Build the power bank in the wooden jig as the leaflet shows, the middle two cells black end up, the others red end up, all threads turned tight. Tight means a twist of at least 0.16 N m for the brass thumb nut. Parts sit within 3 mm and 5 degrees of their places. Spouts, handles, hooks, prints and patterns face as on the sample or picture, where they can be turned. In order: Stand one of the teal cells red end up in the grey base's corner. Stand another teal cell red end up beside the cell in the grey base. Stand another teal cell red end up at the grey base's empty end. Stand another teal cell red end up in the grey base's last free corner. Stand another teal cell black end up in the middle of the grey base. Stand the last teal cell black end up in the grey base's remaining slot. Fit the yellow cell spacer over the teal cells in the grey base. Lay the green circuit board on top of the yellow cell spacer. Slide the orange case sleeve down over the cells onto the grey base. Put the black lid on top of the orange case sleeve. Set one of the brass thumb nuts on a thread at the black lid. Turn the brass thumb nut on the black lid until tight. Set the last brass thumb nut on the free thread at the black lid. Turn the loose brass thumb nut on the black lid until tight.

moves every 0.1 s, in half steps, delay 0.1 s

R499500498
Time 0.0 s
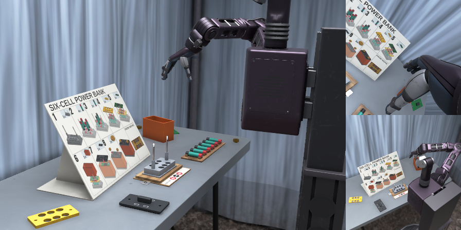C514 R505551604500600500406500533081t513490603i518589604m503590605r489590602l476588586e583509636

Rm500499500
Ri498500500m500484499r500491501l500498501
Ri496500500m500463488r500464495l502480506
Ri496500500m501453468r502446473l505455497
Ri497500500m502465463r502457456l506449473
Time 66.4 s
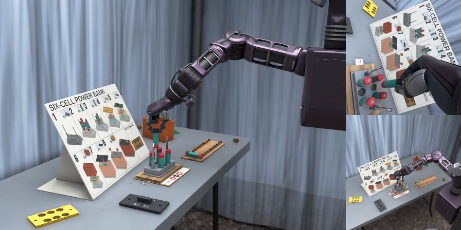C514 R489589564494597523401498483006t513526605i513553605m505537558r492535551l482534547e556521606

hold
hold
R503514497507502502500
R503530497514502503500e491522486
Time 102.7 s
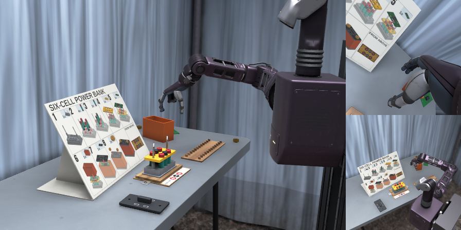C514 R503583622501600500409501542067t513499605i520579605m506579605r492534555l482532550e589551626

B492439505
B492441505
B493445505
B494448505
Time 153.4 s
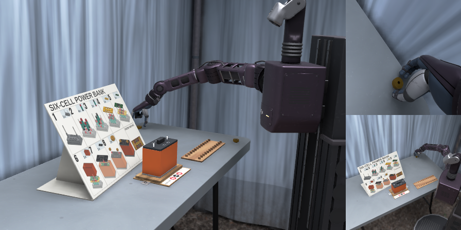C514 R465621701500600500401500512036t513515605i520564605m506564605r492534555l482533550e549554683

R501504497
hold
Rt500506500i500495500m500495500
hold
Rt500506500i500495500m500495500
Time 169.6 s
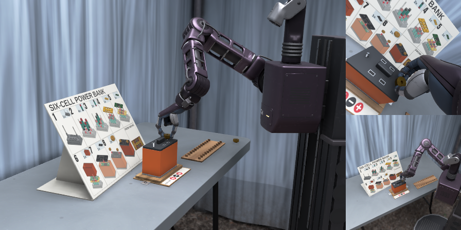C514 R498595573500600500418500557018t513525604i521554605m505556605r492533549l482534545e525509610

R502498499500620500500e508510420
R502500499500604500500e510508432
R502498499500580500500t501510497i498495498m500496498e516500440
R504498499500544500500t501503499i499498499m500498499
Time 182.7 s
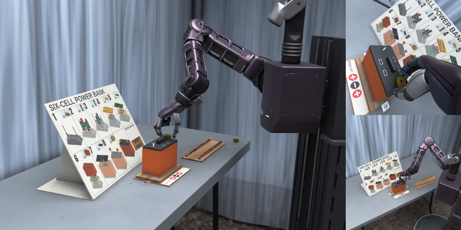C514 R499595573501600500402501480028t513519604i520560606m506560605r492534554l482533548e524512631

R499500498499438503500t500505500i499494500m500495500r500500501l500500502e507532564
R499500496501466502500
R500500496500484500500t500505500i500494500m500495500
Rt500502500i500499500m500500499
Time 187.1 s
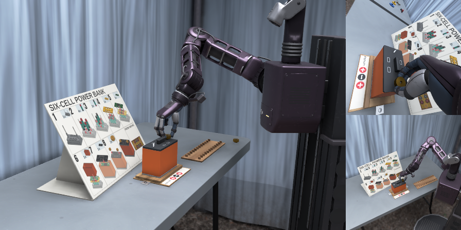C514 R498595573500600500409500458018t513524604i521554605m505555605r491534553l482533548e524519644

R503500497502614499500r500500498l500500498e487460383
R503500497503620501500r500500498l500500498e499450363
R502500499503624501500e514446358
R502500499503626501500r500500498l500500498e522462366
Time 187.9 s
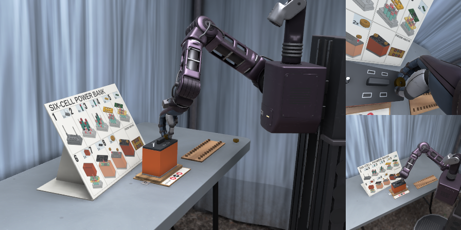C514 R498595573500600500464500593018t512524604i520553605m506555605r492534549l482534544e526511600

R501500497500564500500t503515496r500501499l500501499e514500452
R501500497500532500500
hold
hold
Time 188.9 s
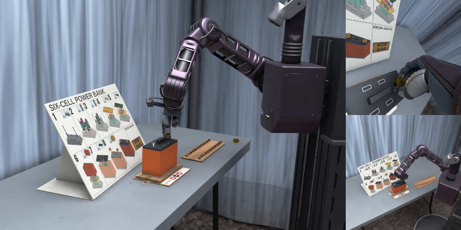C514 R498595573500600500491500600020t513522604i521555606m505556606r492535548l481535543e527510595

R502500499500472500500e493500522
R503500501500448500500t500498500i500504500r500500502l500499502e486502542
R503500501500418500500i499502500r500498503e481502563
R502498499500396500500r500499505l501498505
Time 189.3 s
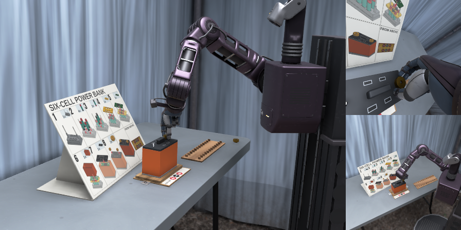C514 R498595573501600500468500595029t513519604i521560606m505561606r492535549l481534544e525510601

R504498499498384501500i499500500m500499500l500500503e509472558
R504498499500382500500r500500502l500500502e506478573
R504498499500380500500r500500502l500500501e492506604
R500498500500382500500r500500502l501499503e486526625
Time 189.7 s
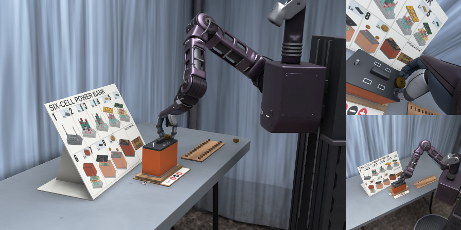C514 R499595573501600501412500547029t513519604i520560606m505560606r492533553l481534547e525508616

R500500500498380501500e490542637
R502500499498384501500e499550633
R502500499498400501500e505550614
R500500500498422501500t500505500i500494500m500494500e509540584
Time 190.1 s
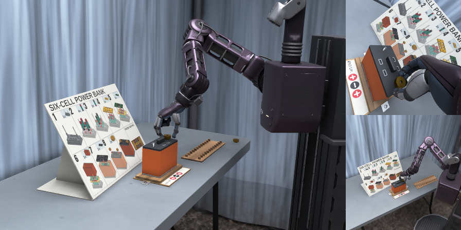C514 R499595573500600500404500471029t513519604i520560606m505560606r492533555l482533550e524516640

R497500499498454501500
R499500496500476500500t500505500i500494500m500494500
R501500497500490500500t500504500i500499499m500500499
R504498499t500503499i500497499m500497499
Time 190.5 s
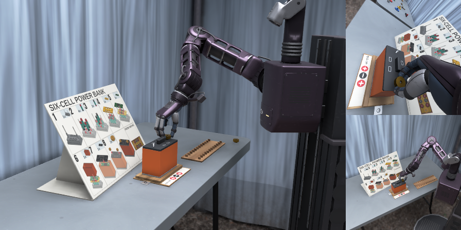C514 R498595573500600500417500445021t513522605i520556606m505555606r492533555l482533550e525518645

R504498499500500500500t501509498i500494499m500495498r500501499l500500499
R504500499500506500500t501513496i499491498m500491497r500500497l500500498
R503500497500528500500t501514496
R503500497500554500500t501515495i498490497m499491496r500500498l501500498
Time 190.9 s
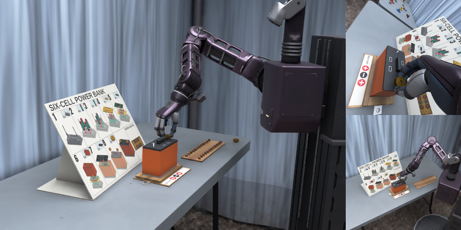C514 R498595573500600500417500445019t513524604i520555606m505555606r492534554l482533549e525519645

R503498497502586499500t502514496m499491497r500500498l501501498
R503500497502608499500t503514496r500500498e481478400
R501500497502620499500r500500498l500500498e496450367
R501498497503624501500e509444355
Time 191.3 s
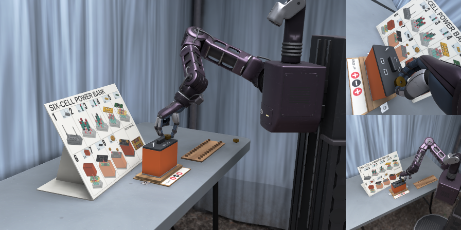C514 R498595573501600500400501500018t512524604i520555606m505554605r492534551l483534546e522515629

R501498497503624501500r500500498l500500498e519454360
R501500497503626501500e522472372
R499498498501626502500
R501498497501624502500r500501499l500501499e509510417
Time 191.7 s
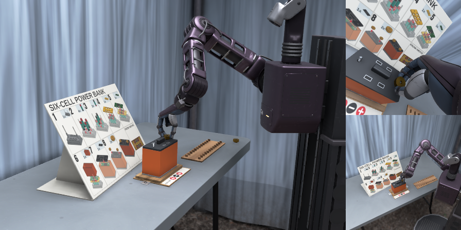C514 R498595573501600500430501572018t512524604i520555606m505554606r492534549l482533544e525510606

R499500498501608502500e512508429
R501498497501582502500t502512497i499493498m500495498e517500438
R501498497500546500500t501504499i500498499m500498499
R501498497500518500500t500499500i500501500m500501500r500499501l500499500
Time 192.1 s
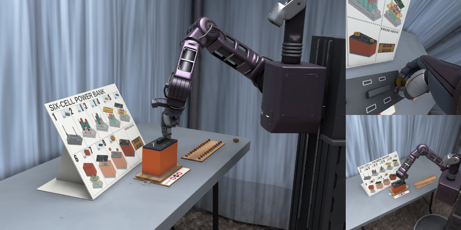C514 R498595573500600500483500599018t512524604i520555605m505553606r492534548l482534544e527511597

R502500499500500500500t500497500i500503500m500503500
R502500499500492500500t500495500i500505500m500504500
R502500499500472500500e494498517
R502498499502446499500t500498500i500502500m500503500r500500501l500500501e487500539
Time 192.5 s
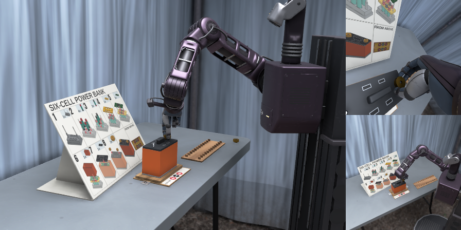C514 R498595573500600500488500599026t512520604i520559606m505558606r492533549l482533544e527510596

R503498501500416500500r500500502l500500503e484500560
R503498501500396500500t501500500r499501504l501499503
R502500499498384501500r500500504l501499504e508472559
R504500499500380500500r500500503l500500503e504480573
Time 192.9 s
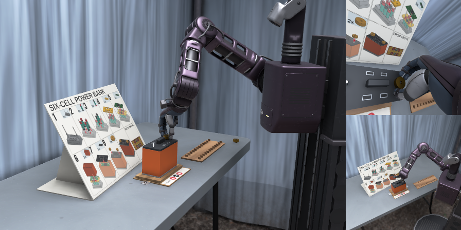C514 R498595573501600500437500577029t512519604i520560606m505560606r492534552l482533547e526508607

R504500499500380500500e490508604
R502498499498382501500r500500502l500500501e488526625
R500498500498382501500l500500501e492542636
R500498500498384501500e500550635
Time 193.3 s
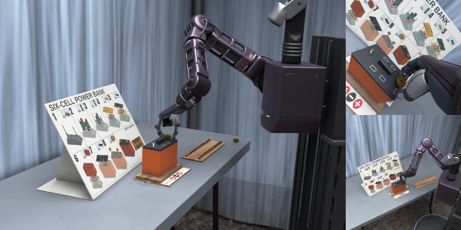C514 R499595573501600500400501510029t513519604i520560606m505560606r492533555l482533549e524511628

R500500500499400503500e505550614
R500500500499420503500t500505500i500494500m501494499e509538584
R499500498500452500500
R500498496500476500500i500494500m500494500
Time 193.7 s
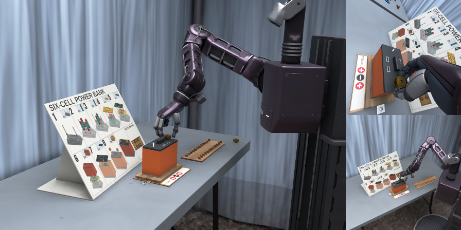C514 R499595574499600500414499450024t513521604i520558606m505557605r492534556l482533550e525518645

R501500497500492500500t500504500i500499500m500501500
R502500499500496500500t500505499i500497499m500498499
R502500499t501510497i499495498m500495497r500500498l501500498
R501500497500506500500t501514496i499491498m500492497
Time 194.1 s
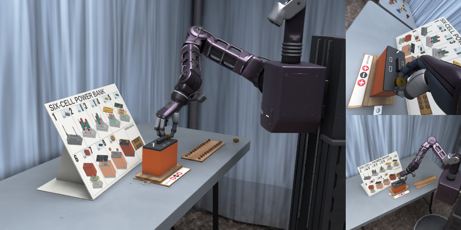C514 R498595573500600500417500444020t513523605i520556606m505556605r492534555l482533550e525519645

R501500497500530500500i499492498r500500497
R501498497500556500500t500509498i499494499m500494499l501500498
R501498497500586500500r500500498
R501500497502606499500m499494498r500500498l500500498e480480403
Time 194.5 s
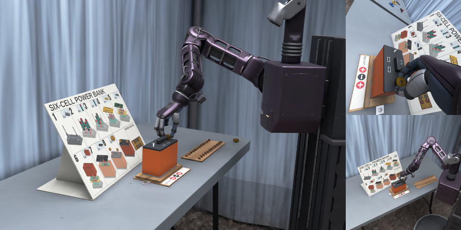C514 R498595573500600500406500465019t512524604i520554606m506555605r492533553l483533547e523519640

R501500497502618499500t502511497r500500498l500500498e495452369
R501500497503624501500t502512496i499494498m499494497r500500498e510442357
R502498499501624502500t502514496i499493498m500493498r500500498l500500498e520452362
R502498499501624502500r499500498e521472376
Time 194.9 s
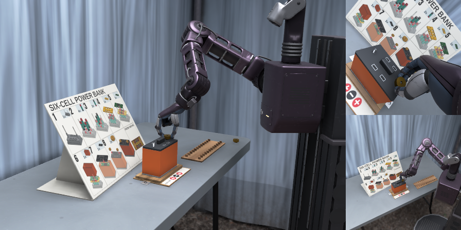C514 R498596573500600500408500540018t512524604i520554606m505555605r492533550l483533545e523511615

R499498498501624502500r499501498l500501499
R499498498500620500500m499493497e508510420
R502500499500604500500t502514496e512506431
R502498499500580500500e518498440
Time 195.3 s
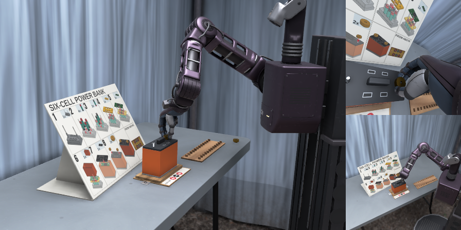C514 R498595573500600500456500590018t512523604i520553606m505555605r491534548l482534544e525511602

R503498497500548500500m500493497r500501499l500501499
R501498497
Rt501510497i499495498m500495498r500501499
Rm500495498r500501499
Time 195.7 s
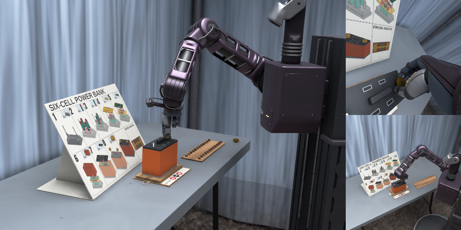C514 R498595573500600500493500600018t512524604i520554606m505555605r492535548l482535543e527511594

hold
Rt501505499i499497499m500497499
R502498499500498500500t500500501i500499500m500499500r500499500
R502498499500496500500t500498500i500502500m500502500
R504498499500494500500t500496500i500504500m500504500
R504500499500482500500i500504500m500504500e496500512
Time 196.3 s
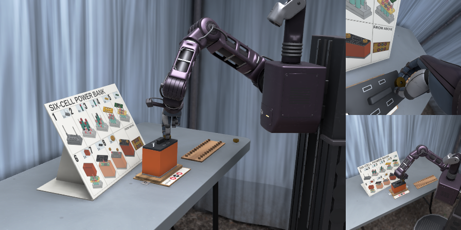C514 R498595573500600500491500600022t512522605i520556605m505557606r492535547l482535543e527511595

R504500500500460500500t500498500e490500530
R503500501500432500500i500503500r500500503l500499501e484502553
R503500501500404500500i500502500r500499503l500498504
R502500499500388500500i500501500r500499506
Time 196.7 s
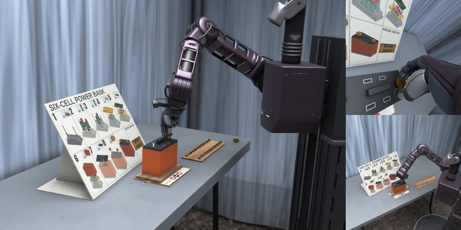C514 R498595573500600500461500592028t512519604i520560605m505560606r492534548l482534543e525510603

R504498499500380500500r500500504
R504498499500380500500r500500502l500501503e498492591
R503500501500380500500r500500502e485520619
R500500500498382501500e487538633
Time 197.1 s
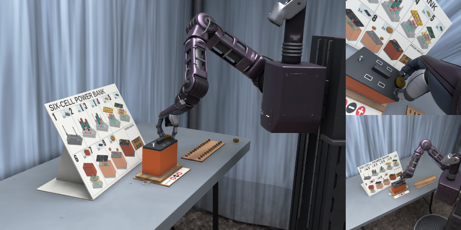C514 R499595573500600501412500547028t512519604i520560605m505560606r492534553l482533547e526507612

R500500500498382501500r500500502e495546639
R500498500498392501500l501499501e503552625
R500498500500408500500
R499498498500436500500t501505500i500494500m500494500e508532566
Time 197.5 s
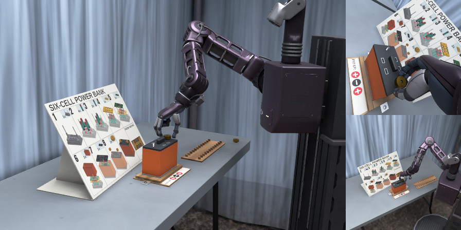C514 R499595573500600500406500465028t512519604i520560605m505560606r492534555l482533549e524517641

R499500496498466501500l500500501
R501500497498486501500t500505500i500497500m500494500
R502500499500494500500t500504500i500501499m500500499
R504500499t500504499i499497499m500497499
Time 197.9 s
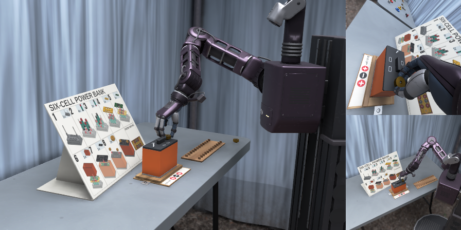C514 R498595573500600500416500445021t513523605i520556606m505556606r492534555l482533550e525519646

Rt501508498i499493499m500494498r500500498l500500498
R501500497500516500500t501513496i499490498m500491497
R501500497500540500500t501513496r500500497l501500498
R503500497500572500500t501514496i499490498m500491497l501500498e482496447
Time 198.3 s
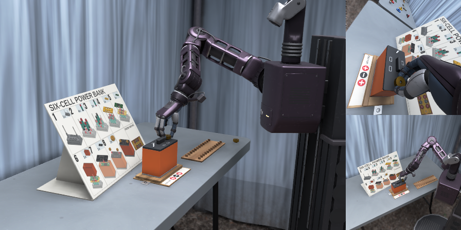C514 R498595573500600500414500449018t513524604i520555606m505555605r492534553l482533549e524520644

R503500497500598500500m500492497r500500498e478488419
R503500497502616499500r500500498l500500498e488460378
R501500497502622499500i498491497r500500498l500500498e499450363
R501500497503624501500e512450358
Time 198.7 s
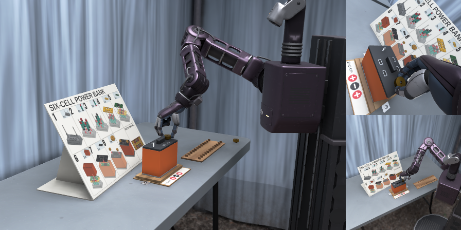C514 R498595573501600499400501500018t512524604i521555606m505555605r492533551l482533547e521517632

R502500499503624501500t503515495i498492497r500500498l500501498e520462368
R502500499503624501500e517484388
R499500498500624500500e511504410
R499500498500612500500r500501499l500501499e510510426
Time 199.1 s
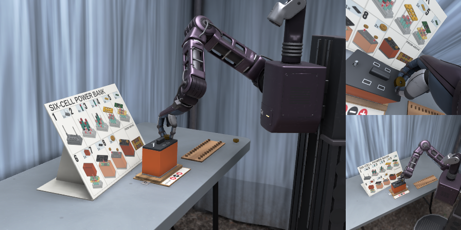C514 R498595573500600500431500573018t512524604i521555605m505554605r492533549l482534544e525509607

R499498498500594500500e514504435
R501498497500564500500t502508498i499496499m500496499e514500452
Rt501500500i500501500m500500501r500499501l500499501
R502500499500506500500t500498500i500502500m500502500
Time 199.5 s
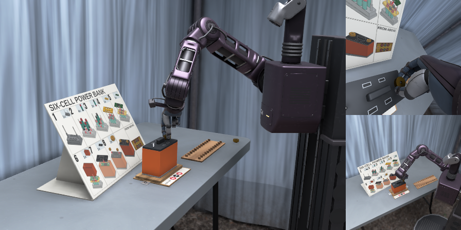C514 R498596573500600500488500599018t512524604i521555605m505554605r492534548l482535544e527511595

R502500499500496500500t500496500i500504500m500504499
R502500499500480500500t500496500e495500515
R502500499500458500500e489502532
R503500501500430500500m500502500r500500501l500500501e482504554
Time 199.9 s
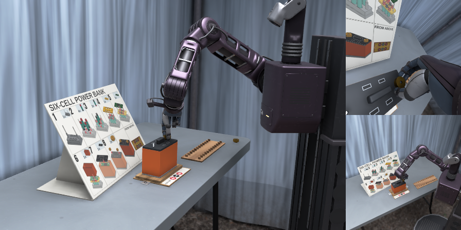C514 R498595573500600500488500599025t512520604i521559605m505558605r492533549l482534545e527510595

R503498501500406500500t501499500r500500503l501499502
R502498499500388500500t501500500l501498503
R504498499500382500500i499500500
R504500499500380500500r499501503l500500501e496494591
